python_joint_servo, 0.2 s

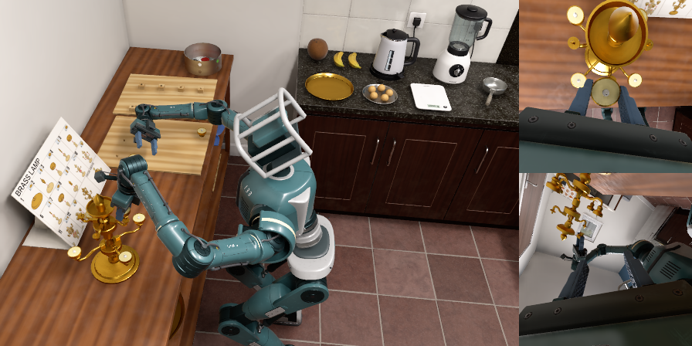R joints 88 43 -91 52 -4 98 45, 527 -198 205, -30 95 -6, -70 -26 -67, 57. L joints 132 43 -101 90 111 -94 35, 487 207 302, 29 -6 -95, -21 -98 0, 40. Torso joints 244. Base. Camera 47 1168 1407, 3 -73 -68, -100 -8 4
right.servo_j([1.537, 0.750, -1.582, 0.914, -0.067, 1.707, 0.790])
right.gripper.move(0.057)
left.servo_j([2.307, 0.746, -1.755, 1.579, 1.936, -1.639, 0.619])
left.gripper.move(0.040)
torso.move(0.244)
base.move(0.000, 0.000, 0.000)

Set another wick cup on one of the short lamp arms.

right.servo_j([1.537, 0.749, -1.582, 0.914, -0.067, 1.708, 0.790])
left.servo_j([2.287, 0.729, -1.757, 1.585, 1.926, -1.616, 0.637])
left.gripper.move(0.001)
